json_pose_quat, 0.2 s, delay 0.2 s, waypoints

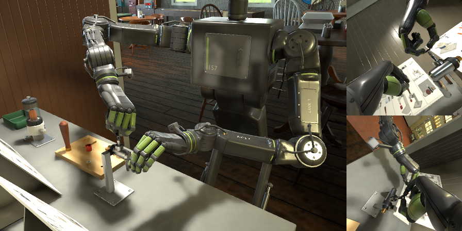R 519 -130 1034, 37 -4 -93, 8 100 0, 2, tips 18 34 106, 18 58 108, 7 44 67, -10 42 60, -22 41 54. L 564 -34 999, 81 -28 -51, -48 17 -86, 0, tips 15 -41 124, 21 -51 125, 4 -50 125, -12 -51 122, -28 -53 109. Base. Camera 979 357 1393, -76 -50 -42, -54 84 -2
{"right": {"position": [0.519, -0.130, 1.034], "rotation": [0.188, 0.040, 0.981, -0.010], "gripper": 0.002, "thumb": [0.018, 0.034, 0.106], "index": [0.018, 0.058, 0.108], "middle": [0.007, 0.044, 0.067], "ring": [-0.010, 0.042, 0.060], "little": [-0.022, 0.041, 0.054]}, "left": {"position": [0.564, -0.034, 0.999], "rotation": [0.288, -0.501, 0.709, -0.404], "gripper": 0.000, "thumb": [0.015, -0.041, 0.124], "index": [0.021, -0.051, 0.125], "middle": [0.004, -0.050, 0.125], "ring": [-0.012, -0.051, 0.122], "little": [-0.028, -0.053, 0.109]}, "base": [0.000, 0.000, 0.000]}

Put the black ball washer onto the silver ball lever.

{"right": {"position": [0.519, -0.130, 1.022], "gripper": 0.001, "thumb": [0.018, 0.036, 0.105], "index": [0.019, 0.055, 0.107]}, "left": {"rotation": [0.284, -0.503, 0.708, -0.406], "thumb": [0.015, -0.043, 0.123], "index": [0.021, -0.048, 0.125]}}
